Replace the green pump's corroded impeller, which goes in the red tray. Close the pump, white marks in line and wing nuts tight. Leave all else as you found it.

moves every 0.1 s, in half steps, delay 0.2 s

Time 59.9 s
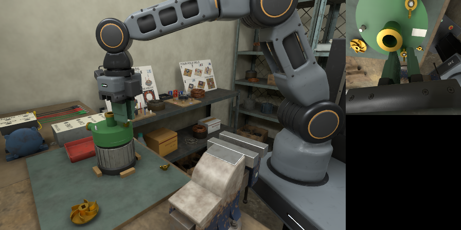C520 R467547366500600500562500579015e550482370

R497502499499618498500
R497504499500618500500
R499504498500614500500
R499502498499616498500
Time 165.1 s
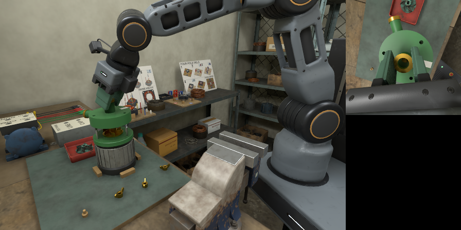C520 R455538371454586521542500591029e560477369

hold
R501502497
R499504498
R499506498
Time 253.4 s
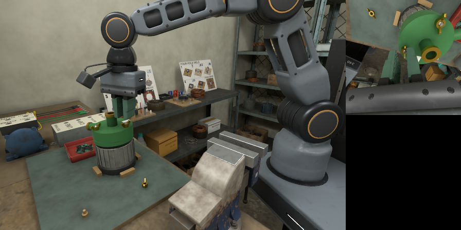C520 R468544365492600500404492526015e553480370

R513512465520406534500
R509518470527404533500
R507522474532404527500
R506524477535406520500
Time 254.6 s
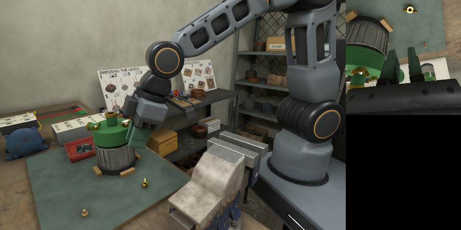C520 R476556349466594495546512412018e569474368

R511542491522404468500
R509544492518406469500
R504542495511420476500
R501534497506440487500
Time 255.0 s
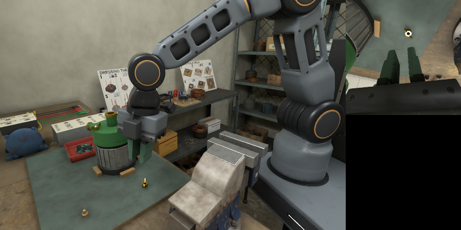C520 R479565347491600499594508468018e559478365

R500520500501468494500
hold
R499502498500498500500
hold
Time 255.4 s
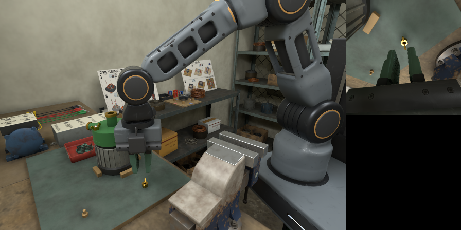C520 R480571347500600500600500505018e552481363

hold
R497516499
R500530500
R500540500
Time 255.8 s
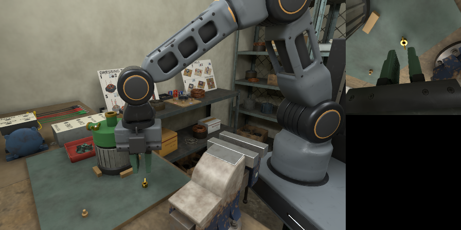C520 R480571346500600500600500505018e552481363

R500542500
R499534498
R497522499
R497512499
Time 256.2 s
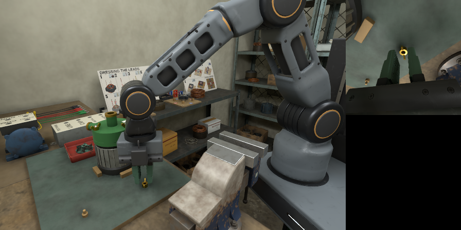C520 R480579347501600501600499505018e549483363

hold
R499502498
R499502498500502500494
hold
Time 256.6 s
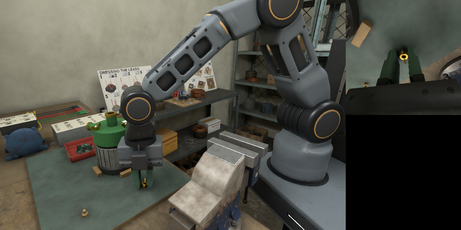C520 R480581347500600500600500505018e548484362

hold
hold
hold
R499502498500498500496
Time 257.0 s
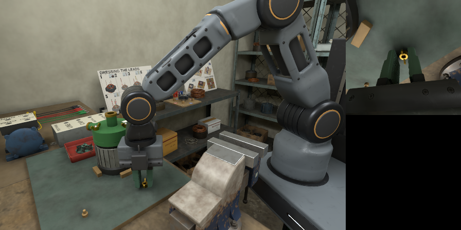C520 R480581347500600500600500504016e548484362

hold
R499502498500500500497
hold
hold
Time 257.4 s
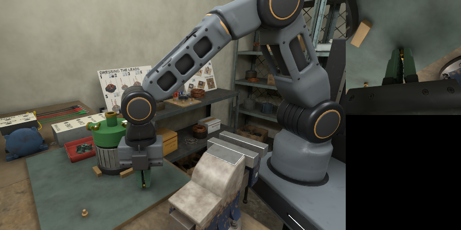C520 R480581347500600500600500505003e548484362

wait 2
R497482499
R496458501500500507500
R489428505499500527500
R479406512497500545500
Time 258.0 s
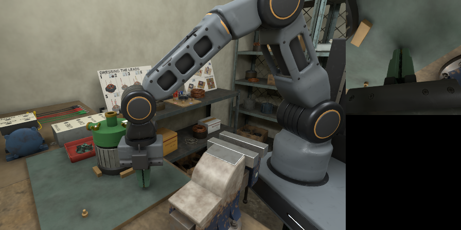C520 R480579347500600500600500505002e548483363

R466390525496500558500
R456388539495500561500
R451396552498500540500
R448410563499500510500
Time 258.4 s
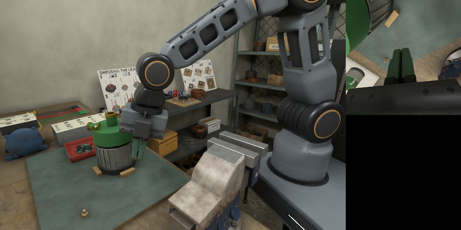C520 R474556351464593497593536505002e569474368

R444432571502500477500
R446452577504500452500
R448478578506500443500
R452502573507500445500
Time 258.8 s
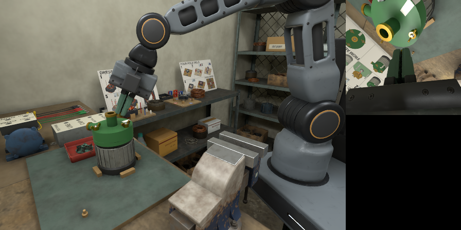C520 R464538366465593497593536505002e560477371

R466522554504500459500
R480536528502500477500
R494528509502500492500
hold
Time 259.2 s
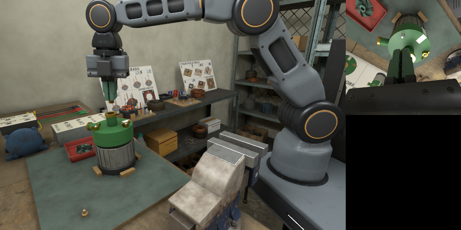C520 R455537379497600500600503505002e541487374

R505500489
R499504496
hold
hold
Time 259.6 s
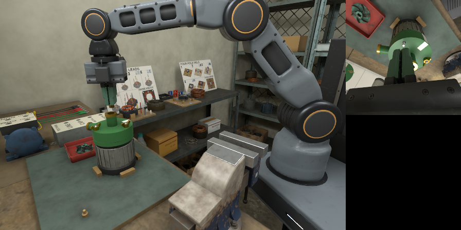C520 R455540380500600500600500505002e539489375

hold
R493504500
R494504499
hold
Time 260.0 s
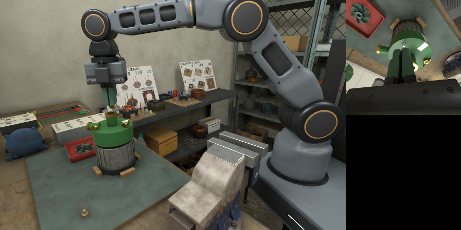C520 R455541381500600500600500505002e539489375

hold
hold
hold
R499506498
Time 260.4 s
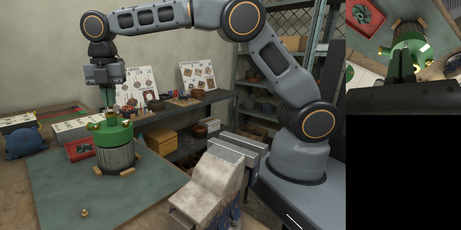C520 R454541381500600500600500505002e539489375

R499510498
R499512498
R501514497
R502512496
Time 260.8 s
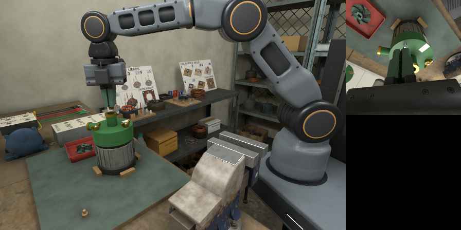C520 R454542381500600500600500505002e539489375

R502510496
R501512497
R499514498
R499512498500496500500
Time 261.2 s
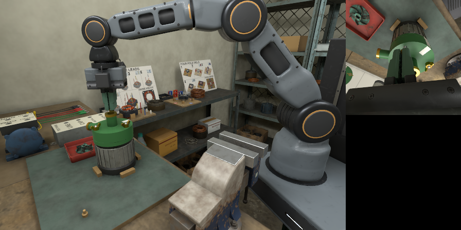C520 R454545381500600500600500505002e539489375

R501510497500484500500
R501510497500470500500
R501510497502464499500
R501512497502464499500
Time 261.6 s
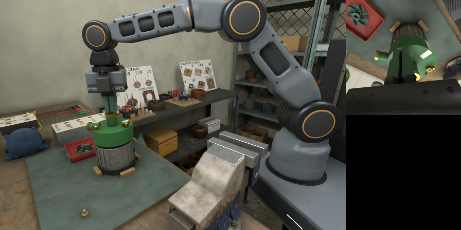C520 R454547381500600500599500510002e539489375

R499512498502464499500
R499514498500466500500
R497516499499478498500
R496518501
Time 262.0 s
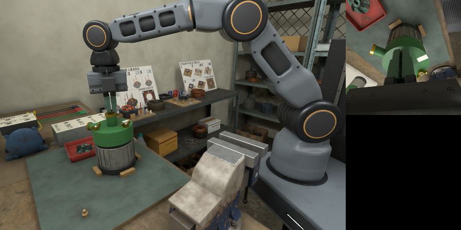C520 R454547381499600501592500540002e539489375

hold
hold
R494504502500550500500
R494504502500600500500
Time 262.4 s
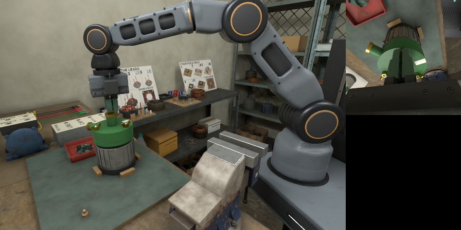C520 R455549381501600500589499545002e538490375

R494504502500616500500
R496504501500618500500
R496504501500618500500
R494504502500616500500
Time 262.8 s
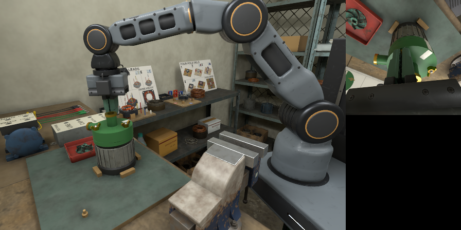C520 R455549381501600500599499489002e538490375

R494504502500618500500
R494504502500618500500
R494504502500618500500
R494504502500618500500
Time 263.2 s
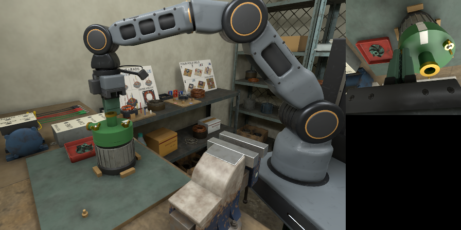C520 R455549381501600500554500416002e538490375

R494504502500620500500
R494504502500618500500
R494504502500618500500
R494504502500618500500
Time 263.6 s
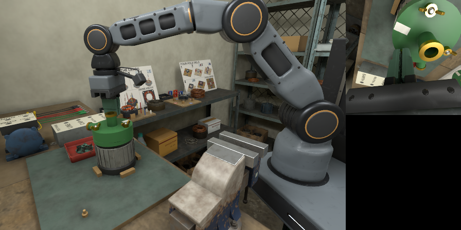C520 R455549381500600500458500409002e538490375

R494504502500618500500
R494504502500618500500
R494504502500618500500
R494504502500618500500
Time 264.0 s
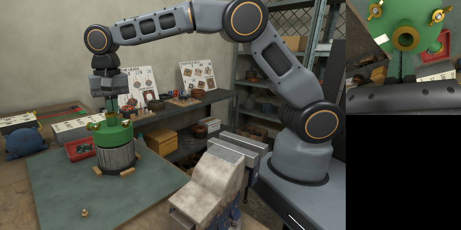C520 R455549381500600500406500465002e538490375

R494504502500620500500
R494504502500614500500
R494504502500586500500
R494504502501556502500
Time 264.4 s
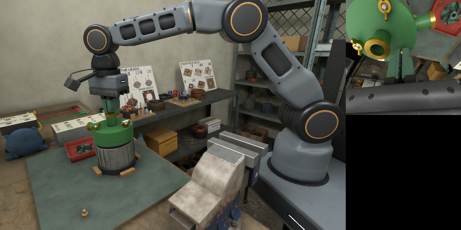C520 R455549381501600500414500551002e538490375

R494504502501542502500
R494504502501540502500
R494504502501540502500
R494504502500536500500
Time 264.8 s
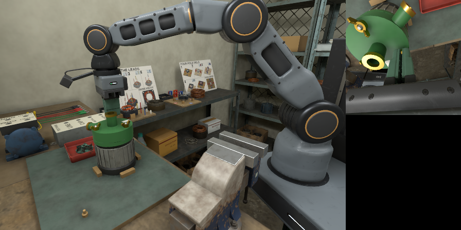C520 R455549381500600500452500588002e538490375

R494504502500522500500
hold
R494504502501502502500
hold
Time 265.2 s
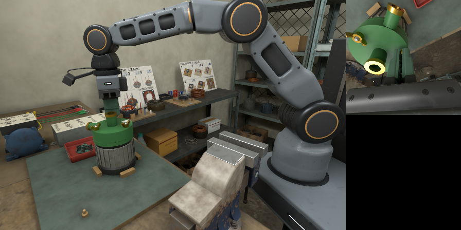C520 R455549381501600500471500596002e538490375

hold
R497502499500500500500
hold
hold
hold
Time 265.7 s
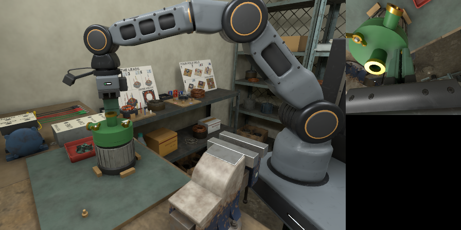C520 R455549381501600500471500596002e538490375

R497502499
hold
hold
hold
R497502499500500500513
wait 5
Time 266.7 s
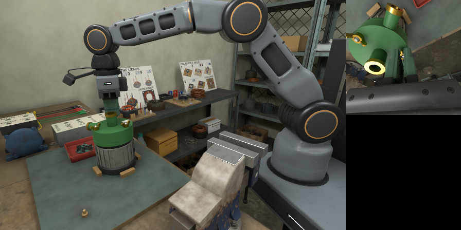C520 R455549381500600500471500596011e538490375

hold
hold
hold
R501500494
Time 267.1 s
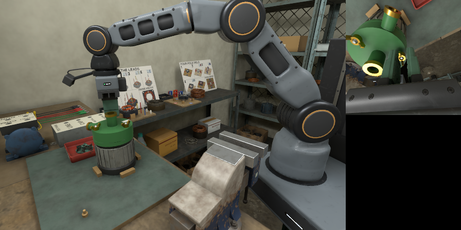C520 R454549381501600500471500596015e539489375

hold
hold
R501500497
R504498495501502502500
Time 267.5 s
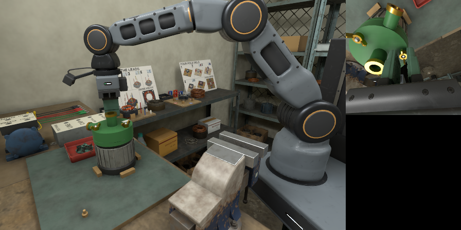C520 R455549381500600500471500596015e539489375

hold
hold
hold
hold
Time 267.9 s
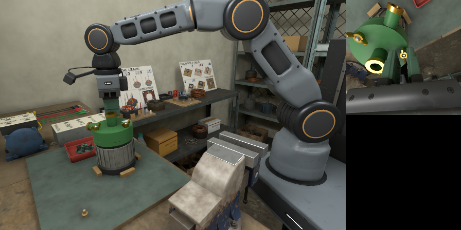C520 R455548380499600500472500596015e540488375

R497496502502456499500
R494488502502412499500
R497490499500398500500
R501498497500398500500
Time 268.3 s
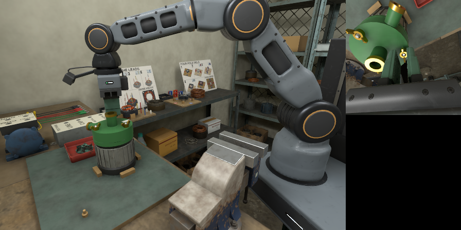C520 R455548381500600501459499591015e540488375

R502500496500398500500
R499502496500398500500
R499502498500396500500
R499502498501398502500
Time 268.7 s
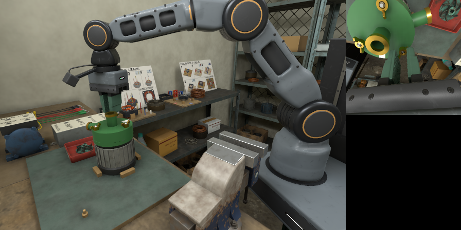C520 R455546381500600500407500536015e540489375

R501500497501398502500
R502500496500398500500
R501502497500398500500
R499502498502398499500
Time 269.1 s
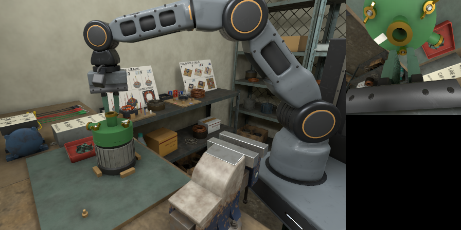C520 R455546381500600500409500460015e540488375

R501502497502398499500
R501502497500398500500
R501506497500398500500
R501510497500412500500
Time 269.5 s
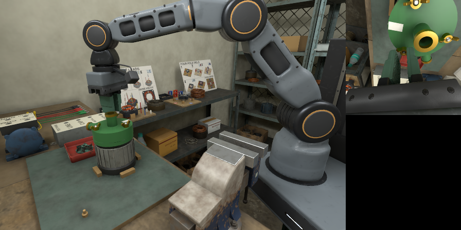C520 R455547381501600500464501407015e539489375

R501512497500484500500
R499510498500562500500
R499504498500596500500
R499502498500602500500
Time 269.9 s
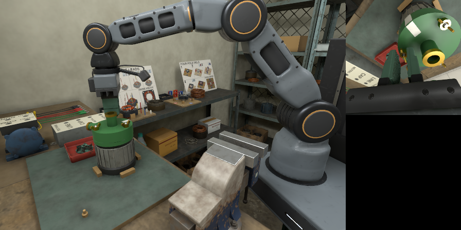C520 R455548381501600500513500401015e539489375

R500502500500602500500
R500502500500604500500
R502502499500604500500
R501500497500602500500
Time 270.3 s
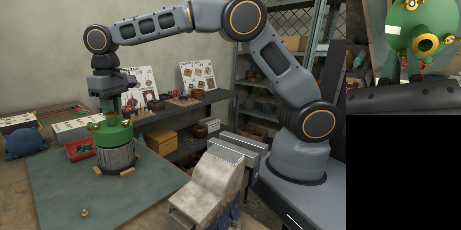C520 R455549381500600500442500419016e539489375

R501500497502602499497
R501500497502602499509
R501502497500602500500
R499502498498602501500
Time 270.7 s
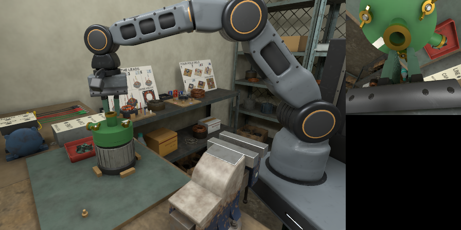C520 R455549381500600500401500484016e539489375

R499502498500604500500
R499500498500602500500
R499500498500602500500
R499500498500588500500
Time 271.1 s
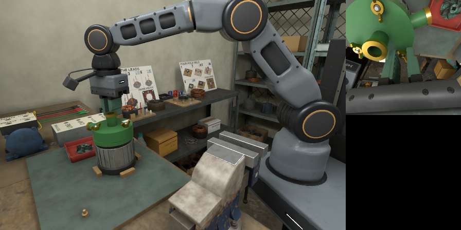C520 R455549381500600500419500559015e539489375

R497494499500510500500
R497488499500428500500
R496492498500392500500
R498498497501384502500
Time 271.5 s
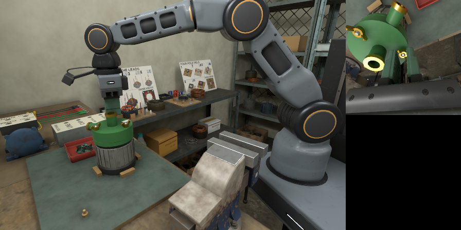C520 R455548381500600500455500590015e539489375

R499502496501384502500
R501500494502384499500
R501500494502384499500
R501502497500384500500
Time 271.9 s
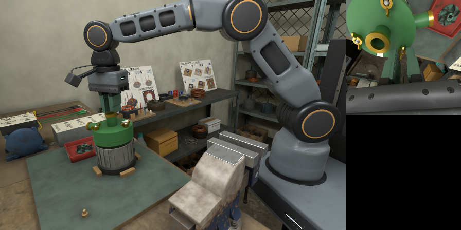C520 R455547381500600500401500514015e540489375

R500502500500386500500
R501502497500386500500
R501502497500382500500
R501502497500384500500
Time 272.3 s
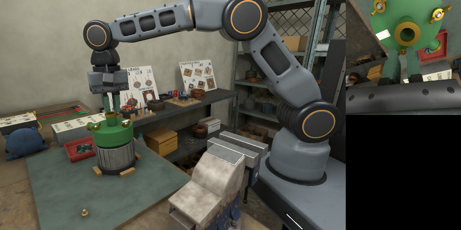C520 R455547381500600500419500441015e539489375

R501502497501386502500
R501502497501384502500
R501506497502384499500
R499510498502392499500
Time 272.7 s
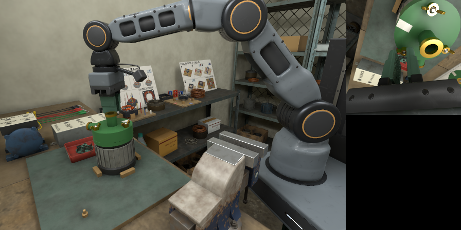C520 R455547381500600500495500400015e540489375

R499508498500434500500
R501504497500478500500
hold
hold
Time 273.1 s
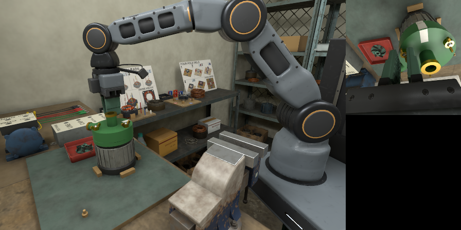C520 R455548381501600500562500422015e539489375

R499504498500550500500
R502506499500598500500
R502506499500614500500
R499502498500616500500
